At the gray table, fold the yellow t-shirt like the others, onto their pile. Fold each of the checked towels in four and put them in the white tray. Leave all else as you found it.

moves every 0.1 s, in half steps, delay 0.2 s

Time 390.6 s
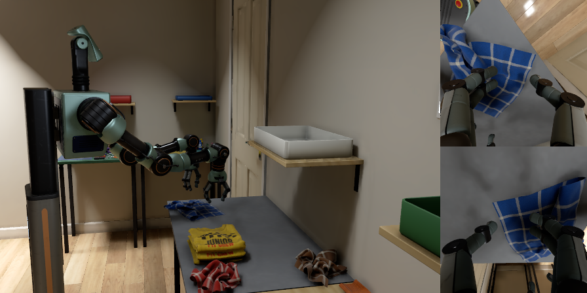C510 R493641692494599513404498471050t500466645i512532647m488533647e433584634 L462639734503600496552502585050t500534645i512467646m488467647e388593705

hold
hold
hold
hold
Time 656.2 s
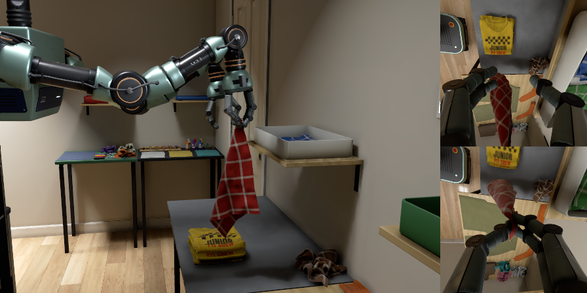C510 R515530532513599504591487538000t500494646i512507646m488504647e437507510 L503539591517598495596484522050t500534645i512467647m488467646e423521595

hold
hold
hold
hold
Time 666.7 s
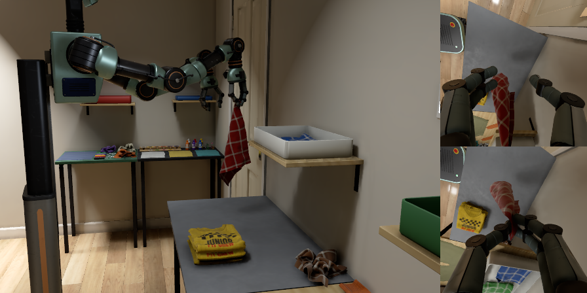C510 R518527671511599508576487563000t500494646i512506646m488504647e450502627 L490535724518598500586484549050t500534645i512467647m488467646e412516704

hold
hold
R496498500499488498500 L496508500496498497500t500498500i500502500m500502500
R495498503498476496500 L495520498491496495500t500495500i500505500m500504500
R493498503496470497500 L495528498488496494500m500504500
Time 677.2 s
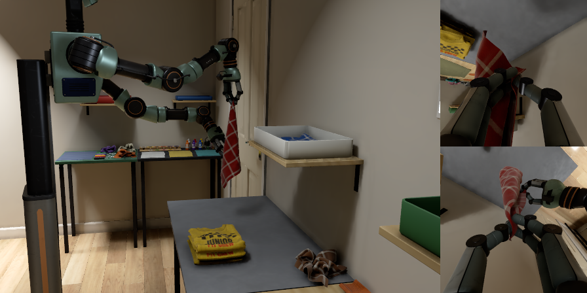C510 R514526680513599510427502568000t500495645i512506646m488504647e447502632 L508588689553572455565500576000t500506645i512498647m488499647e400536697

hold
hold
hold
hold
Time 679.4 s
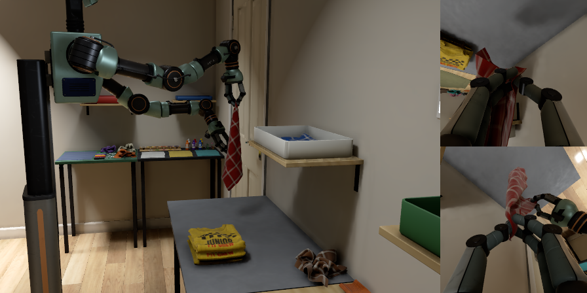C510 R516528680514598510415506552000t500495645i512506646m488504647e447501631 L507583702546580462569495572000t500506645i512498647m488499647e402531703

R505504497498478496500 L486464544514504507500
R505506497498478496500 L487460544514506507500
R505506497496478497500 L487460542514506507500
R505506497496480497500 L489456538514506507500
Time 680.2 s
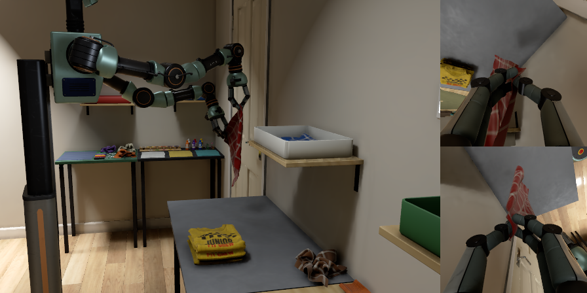C510 R520531680515598511403512522000t500495645i512506646m488504647e449499630 L503569721535591478575487565000t500505645i512498647m488498647e406524710

R505506497498480496500 L492446526514504507500
R505504497498478496500 L495444522514504507500
R505506497498476496500 L499442516515506508500
R505506496496476497500 L502440513515506508500
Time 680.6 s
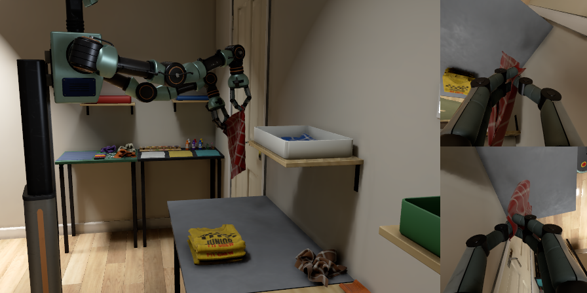C510 R522533680516598511401515507000t500495645i512506646m488504647e450497630 L502558728530594486578485561000t500504645i512498647m488498647e409518712

R506506495496476495500 L502440508515506508500
R506504495497476495500 L503440505517506508500
R505506497497476495500 L503438505517506508500
R503506496496478497500 L502442504514504507500
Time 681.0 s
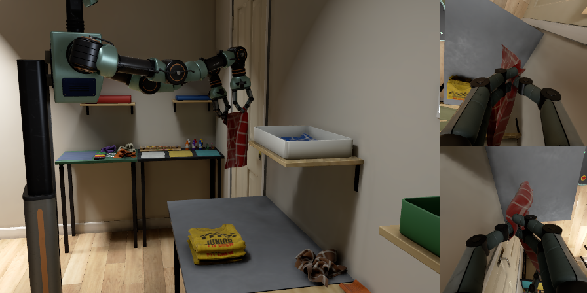C510 R525535680516598511402517489000t500495645i512506646m488504647e450495629 L503547732524597495581483556000t500504645i512498647m488498647e414508712

R500502496 L501462502509504505500
R497498495499496498500
L493498499502500499500
hold
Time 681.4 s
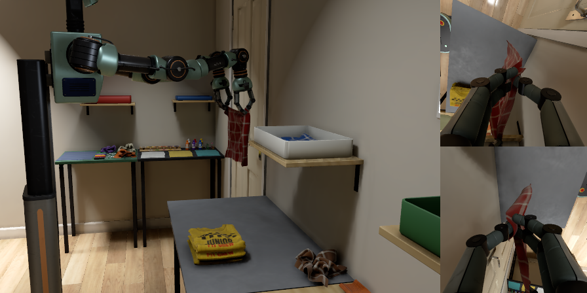C510 R527536680516598512405519475000t500495645i512506646m488504647e451491629 L504536733519598504584482551000t500504645i512498647m488498647e417496711

hold
L494498501
hold
hold
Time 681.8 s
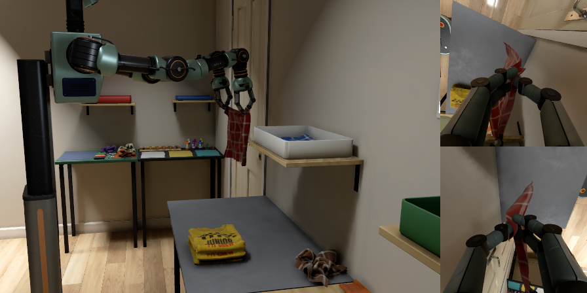C510 R527536680517598512405519475000t500495645i512506646m488504647e451492629 L504536733519598504584481551000t500504645i512499647m488498647e417496710

hold
hold
hold
hold
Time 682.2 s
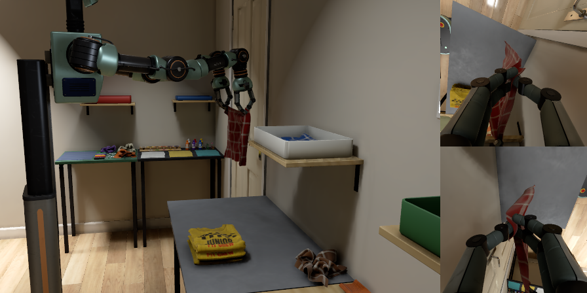C510 R527536680517598512405519475000t500495645i512506646m488504647e451492629 L504536733519598504584481551000t500504645i512499647m488498647e417496710

hold
hold
hold
hold
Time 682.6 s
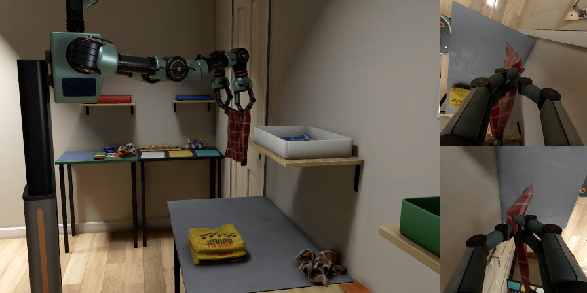C510 R527536680517598512405519475000t500495645i512506646m488504647e451492629 L504536733519598504584481551000t500504645i512499647m488498647e417496710

hold
hold
hold
hold
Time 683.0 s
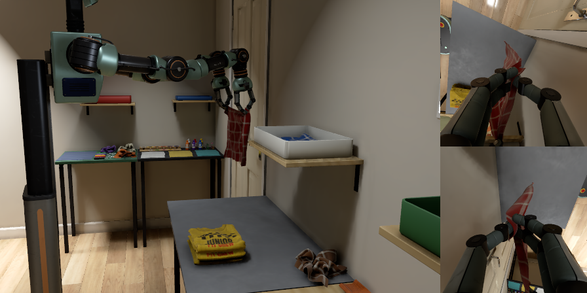C510 R527536680517598512405519475000t500495645i512506646m488504647e451492629 L504536733519598504584481551000t500504645i512498647m488498647e417496710

hold
hold
hold
hold
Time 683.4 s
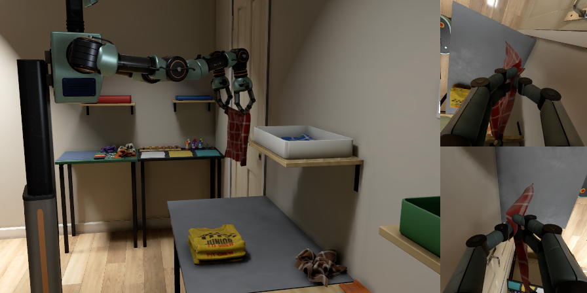C510 R527536680517598512405519475000t500495645i512506646m488504647e451492629 L504536733519598504584481551000t500504644i512498647m488498647e417496710

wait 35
R501498497501500497500 L504498498501500497500
R508496498503500492500 L514498496503498492500
R513496498502500490500 L519496493504498489500
R513498498503500492500 L518498491505500491500
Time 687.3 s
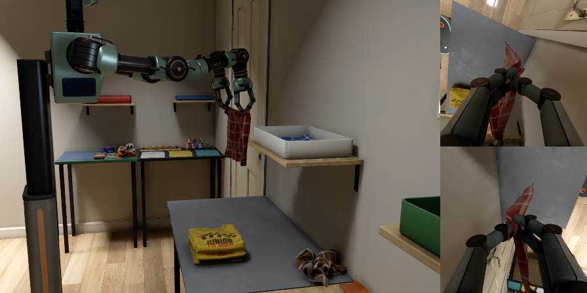C510 R527536681517598512405520475000t500495645i512506646m488504647e451491629 L505536733520598505584481551000t500503644i512498647m488498647e417495710

R506494499502500495500 L511496495
L500498496501500497500
hold
hold
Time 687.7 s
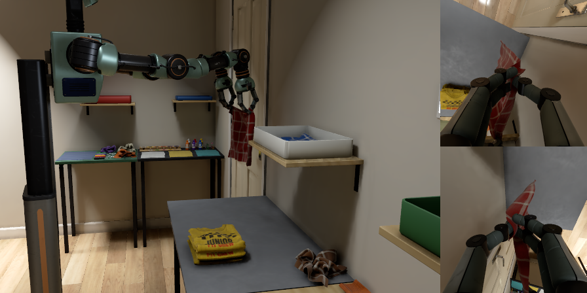C510 R531536681523597513406525476000t500495645i512506646m488504647e452490628 L510536732525597507583475551000t500503644i512498647m488498647e418492709

hold
hold
L492498497
L489498496
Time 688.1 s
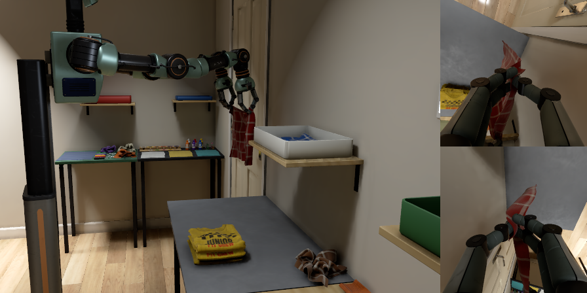C510 R531536681523596513406526476000t500495645i512506646m488504647e452490628 L510536732526596507582474551000t500503644i512498647m488498647e418493709

hold
hold
hold
R493498494
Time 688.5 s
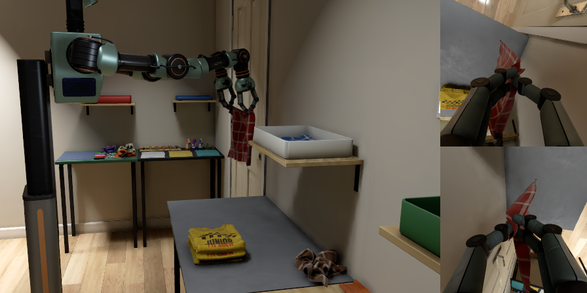C510 R531536681523596513406525476000t500495645i512506646m488504647e452490628 L509536732526596507582474551000t500503644i512498647m488498647e417494709

R493504494 L492502497
R493512494e502508499 L492512497e501506502
R493524494e502520499 L495524498e501516502
R493534494e502530499 L495534498e502526504
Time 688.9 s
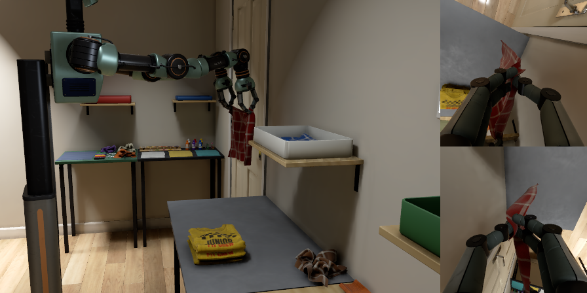C510 R531536681523596513406526476000t500495645i512506646m488504647e452490628 L509536732526596507582474551000t500503644i512498647m488498647e417495709

R494540496e502536499 L495542498e501534502
R494550496e500542500 L493552499e499542503
R494560496e500548500 L493560499e499546503
R491554495e502544499 L493552499e501544502
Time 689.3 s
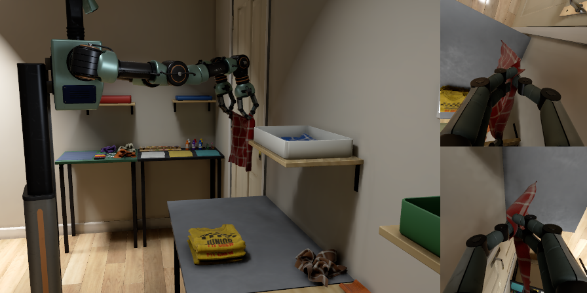C510 R531543681523596513406526476000t500495645i512506646m488504647e452498628 L509543732526596507582474551000t500503644i512498647m488498647e417502709

R491548495e502542499 L493546499e501540502
R494540496e502536499 L495540498e501536502
R493548494e502540499 L494548496e501538502
R493544494e502540499 L494546496e501538502
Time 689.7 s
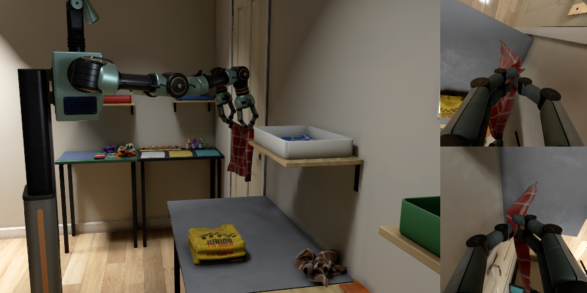C510 R531555681523596513406526476000t500495645i512506646m488504647e452509628 L509555732526596507582474551000t500503644i512498647m488498647e417513709

R493546494e502540499 L495546498e501538502
R494542496e502536499 L495540498e501536502
R494546496e502538499 L493544499e501538502
R494546496e502540499 L493546499e501540502
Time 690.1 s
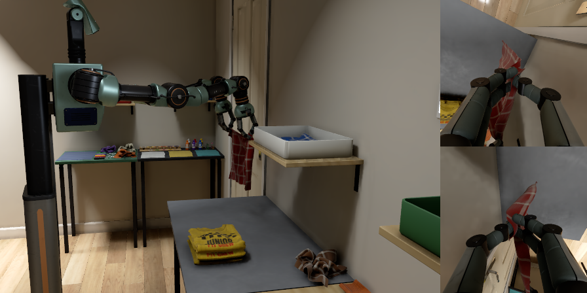C510 R531565681523596513406526476000t500495645i512506646m488504647e452519628 L509565732526596507582474551000t500503644i512498647m488498647e417523709

R493544494e502540499 L493546499e501538502
R493542494e502538499 L495542498e501536502
R493542494e502538499 L495542498e501536502
R494544496e502540499 L495544498e501538502
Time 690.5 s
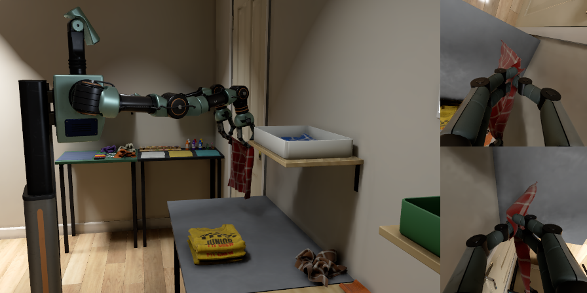C510 R531575681523596513406526476000t500495645i512506646m488504647e452528628 L509575732526596507582474551000t500503644i512498647m488498647e417533709

R494542496e502538499 L495540498e501536502
R494534496e502534499 L495534498e501534502
R494522496e502522499 L495522498e501520502
R494510496 L492510497
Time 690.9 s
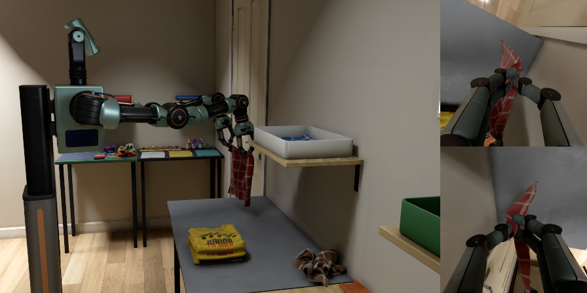C510 R531585681523596513406526476000t500495645i512506646m488504647e452538628 L509585732526596507582474551000t500503644i512498647m488498647e417542709

L492502497
hold
hold
hold
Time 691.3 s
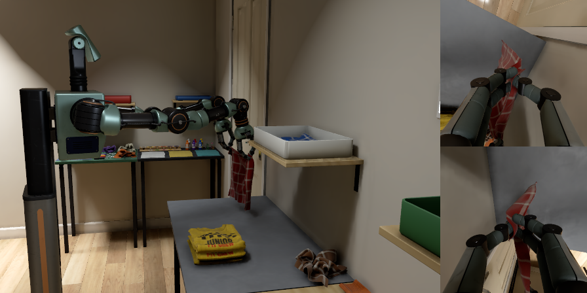C510 R531588681523596513406526476000t500495645i512506646m488504647e452541628 L509588732526596507582474551000t500503644i512498647m488499647e417547709

hold
hold
hold
hold
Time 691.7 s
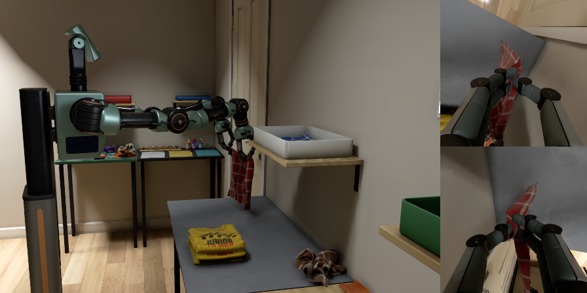C510 R531588681523596513406526476000t500495645i512506646m488504647e452541628 L509588732526596507582474551000t500503644i512498647m488499647e417547709

hold
hold
hold
hold
hold
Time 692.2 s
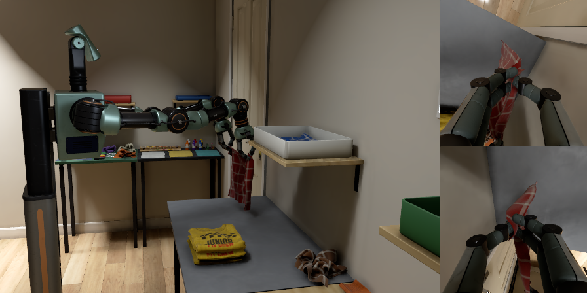C510 R531588681523596513406526476000t500495645i512506646m488504647e452541628 L509588732526596507582474551000t500504644i512498647m488498647e417547709

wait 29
R489518496499500503500 L494516496498500501500
R484538494498500505500 L492536493495500504500
R479546492497500508500 L484544490495500509500
R473542489498500510500 L476540491495500509500
R465536488498500510500 L466536489495500509500
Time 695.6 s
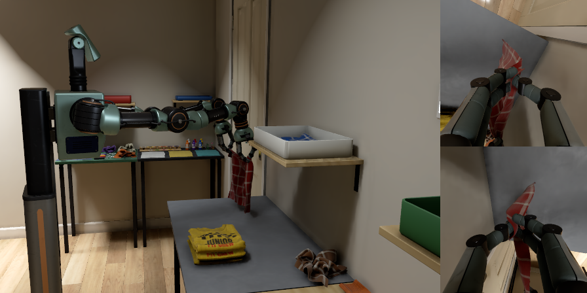C510 R530592681521597513406523475000t500495645i512506646m488504647e452541628 L509592731524597506583476551000t500503644i512498648m488498647e417546709

R457534485498500510500 L456534487495500509500
R456528486497500508500 L456530486495502509500
R456528486495500509500 L456528486495502509500
R456528486496500511500 L456526486495500509500
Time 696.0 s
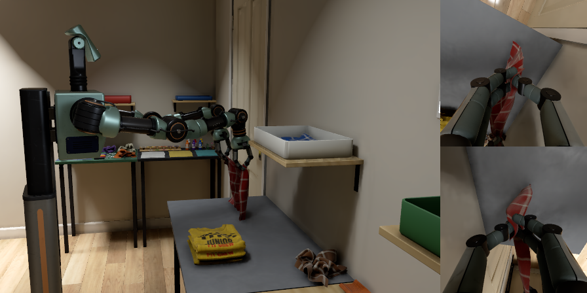C510 R524600679514598511404516475000t500495645i512506646m488504647e450552628 L503600729518598503584484552000t500503644i512498648m488498647e416554709

R457526485498498510500 L456526486495500509500
R457528483499498507500 L456528486494500507500
R457526483500500504500 L457528485495500504500
R457528483501500506500 L457528485495500503500
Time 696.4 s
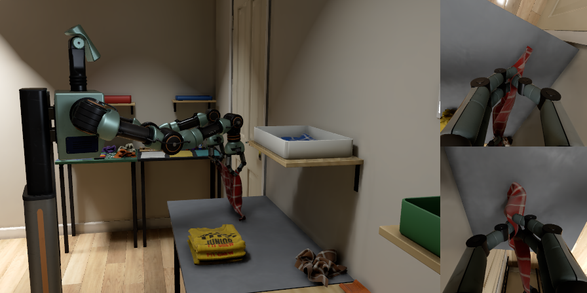C510 R516607677507599509404509475000t500495645i512506646m488504647e446564628 L495606727512599499585490552000t500503644i512498648m488498647e412566707

R457530485 L458528482495500503500
R459530484503500505500 L459530484495500503500
R459530484503500505500 L459532484495502503500
R461530483504500505500 L460530486496502500500
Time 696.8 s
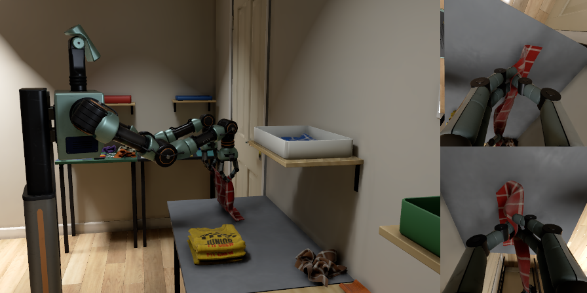C510 R507613674504599510403506475000t500495645i512506646m488504647e440575627 L486613724510599496585494552000t500503644i512497648m488499647e407577704

R464528484504498503500 L465526486495500498500
R477518489 L475518490
R491506495501500502500
hold
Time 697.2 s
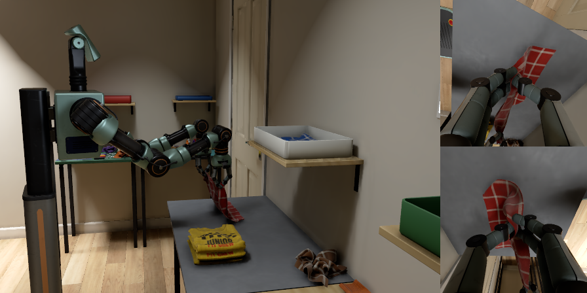C510 R499619671501599512403504475000t500495645i512506646m488504647e433584625 L479619721509599492585496552000t500503644i512497648m488499647e401586702

R499498498
hold
hold
L499496498
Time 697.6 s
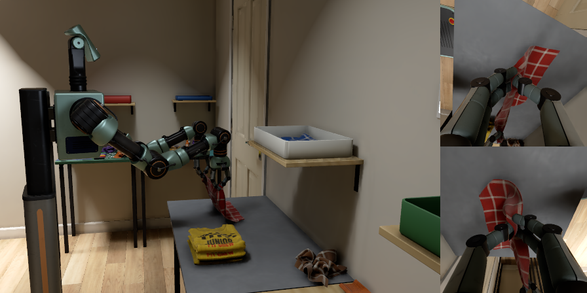C510 R499620671500599513403503475000t500495646i512506646m488504647e432585625 L478620721509599491585497552000t500503644i512498648m488499647e400587702

L502496499
hold
hold
hold
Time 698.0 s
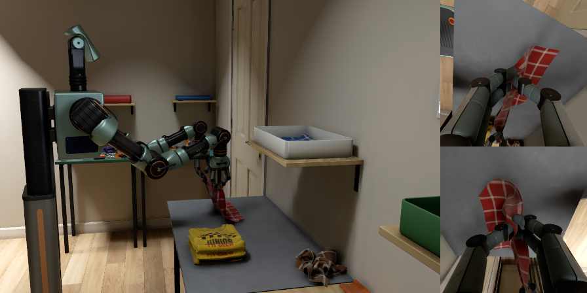C510 R498620670500599513403503475000t500495646i512506646m488504647e432585625 L478620721509599491585496552000t500503644i512498648m488499647e400586702

hold
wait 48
R500498500 L500498500 B499500500
R505498502 L505498502 B497500500
R511498504 L509498505 B494500500
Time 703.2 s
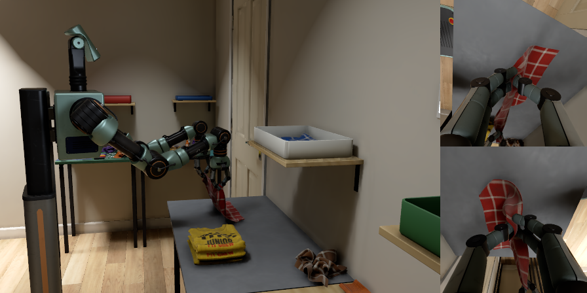C510 R498620670500599513403503475000t500495646i512506646m488504647e432585625 L478620721509599491585497552000t500504644i512498648m488498647e400586702

R513496505 L512496506 B491500500
R514496507 L514496507 B489500500
R519496507 L519496508 B487500500
R522496509 L523496511 B486500500
